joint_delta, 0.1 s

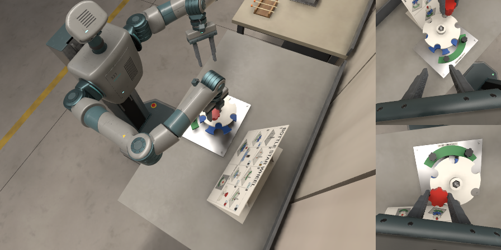R joints 101 12 -82 86 -80 100 -89, 603 21 222, 0 0 -100, 26 96 0, 50. L joints 92 59 -54 135 -77 97 39, 459 236 278, 30 -25 -92, -64 -77 0, 62. Torso joints 640. Base. Camera 834 -398 1204, -29 30 -91, 87 49 -12

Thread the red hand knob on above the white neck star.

R506439511458500509376490 B500500500
